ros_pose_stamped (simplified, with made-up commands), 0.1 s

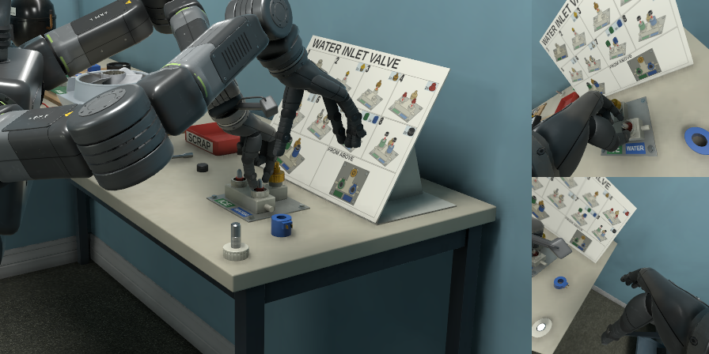R 533 -205 201, 0 0 -100, 92 38 0, 96, tips 15 -12 123, 21 106 124, 4 106 125, -13 107 122, -28 104 102. L 492 53 62, 2 3 -100, -71 -71 -4, 11, tips 15 -29 124, 15 -65 125, 7 -44 73, -10 -40 65, -22 -39 59. Camera 261 -1452 564, 15 94 -31, 99 -16 1
right_pose: {position: {x: 0.5326, y: -0.2054, z: 0.2012}, orientation: {x: -0.556, y: -0.831, z: -0.001, w: 0.001}}
right_gripper: {position: 0.0960}
right_thumb: {thumb_x: 0.0149, thumb_y: -0.0120, thumb_z: 0.1231}
right_index: {index_x: 0.0211, index_y: 0.1056, index_z: 0.1242}
right_middle: {middle_x: 0.0039, middle_y: 0.1063, middle_z: 0.1253}
right_ring: {ring_x: -0.0125, ring_y: 0.1067, ring_z: 0.1216}
right_little: {little_x: -0.0281, little_y: 0.1044, little_z: 0.1022}
left_pose: {position: {x: 0.4921, y: 0.0527, z: 0.0622}, orientation: {x: -0.923, y: 0.383, z: -0.004, w: 0.020}}
left_gripper: {position: 0.0106}
left_thumb: {thumb_x: 0.0153, thumb_y: -0.0288, thumb_z: 0.1242}
left_index: {index_x: 0.0150, index_y: -0.0653, index_z: 0.1254}
left_middle: {middle_x: 0.0066, middle_y: -0.0436, middle_z: 0.0732}
left_ring: {ring_x: -0.0097, ring_y: -0.0400, ring_z: 0.0651}
left_little: {little_x: -0.0216, little_y: -0.0388, little_z: 0.0592}

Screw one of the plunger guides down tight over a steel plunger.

right_pose: {position: {x: 0.5324, y: -0.2054, z: 0.2014}, orientation: {x: -0.556, y: -0.831, z: -0.001, w: 0.000}}
left_pose: {position: {x: 0.4923, y: 0.0529, z: 0.0822}, orientation: {x: -0.923, y: 0.383, z: -0.004, w: 0.020}}
left_gripper: {position: 0.0104}
left_thumb: {thumb_x: 0.0155, thumb_y: -0.0293, thumb_z: 0.1243}
left_index: {index_x: 0.0149, index_y: -0.0650, index_z: 0.1253}
left_middle: {middle_x: 0.0065, middle_y: -0.0438, middle_z: 0.0735}
left_ring: {ring_x: -0.0097, ring_y: -0.0398, ring_z: 0.0663}
left_little: {little_x: -0.0214, little_y: -0.0388, little_z: 0.0595}
